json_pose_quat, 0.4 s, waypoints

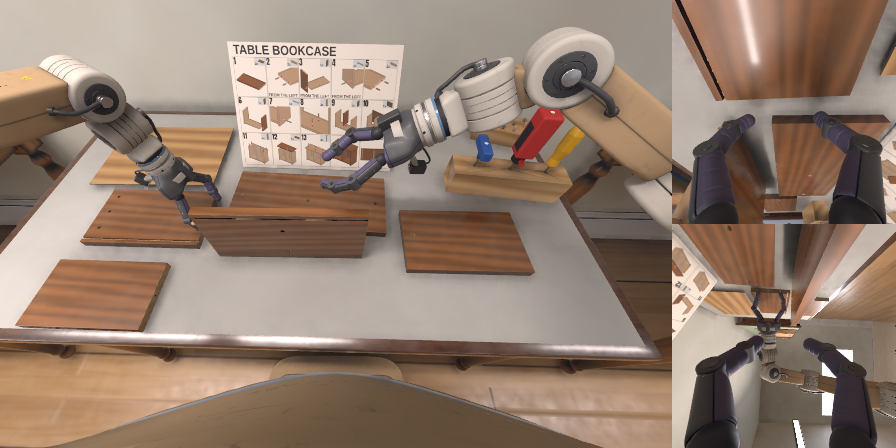R 417 15 234, 0 85 -52, -100 0 0, 46, tips 0 -32 146, 0 31 146. L 474 301 41, 0 -26 -97, 100 -2 0, 69, tips 0 43 146, 0 -42 146. Base. Head 1 55. Camera 97 2 540, 56 0 -83, 1 -100 0
{"right": {"position": [0.417, 0.015, 0.234], "rotation": [0.346, -0.618, 0.616, 0.345], "gripper": 0.046, "thumb": [0.000, -0.032, 0.146], "index": [0.000, 0.031, 0.146]}, "left": {"position": [0.474, 0.301, 0.041], "rotation": [0.093, 0.709, 0.693, -0.094], "gripper": 0.069, "thumb": [0.000, 0.043, 0.146], "index": [0.000, -0.042, 0.146]}, "base": [0.000, 0.000, 0.000], "head": [0.010, 0.966]}

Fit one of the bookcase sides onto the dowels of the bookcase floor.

{"right": {"position": [0.418, 0.015, 0.233], "rotation": [0.346, -0.616, 0.620, 0.340], "gripper": 0.047}, "left": {"position": [0.474, 0.301, 0.035], "rotation": [0.094, 0.709, 0.693, -0.090], "index": [0.000, -0.043, 0.146]}}
